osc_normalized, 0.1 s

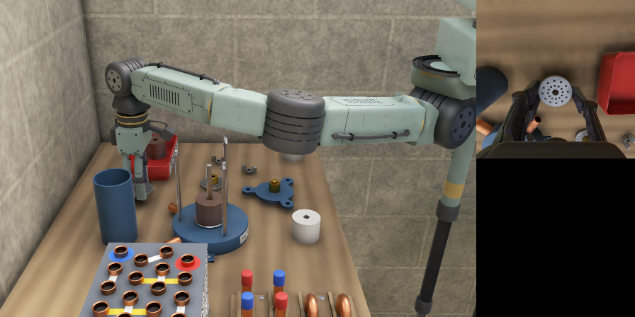R 844 25 36, 0 0 -100, -1 -100 0, 58. Base. Camera 564 933 568, 6 -89 -45, -100 -7 0

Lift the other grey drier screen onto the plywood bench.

[0.000, 0.000, -0.019, 0.000, 0.000, 0.000, 0.24, 0.000, 0.000, 0.000]
